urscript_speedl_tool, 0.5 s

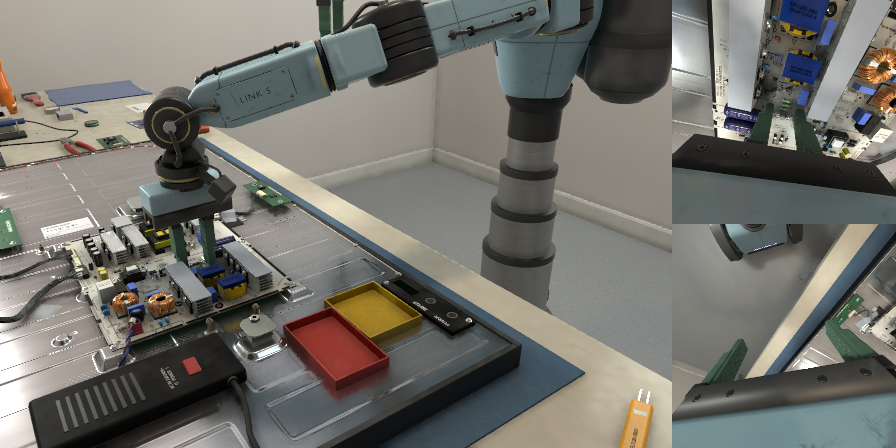R -11 142 1170, 0 100 0, -20 0 -98, 110. L -211 388 710, -1 100 1, -82 0 -58, 29. Camera 1245, -1 43 90, 100 3 0

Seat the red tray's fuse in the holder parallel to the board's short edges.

speedl(in_tool([0.000, 0.000, 0.000, 0.00, 0.00, 0.00]), a=5) # right
rq_move(0) # right
speedl(in_tool([-0.001, 0.000, -0.032, 0.00, 0.00, 0.00]), a=5) # left
rq_move(194) # left
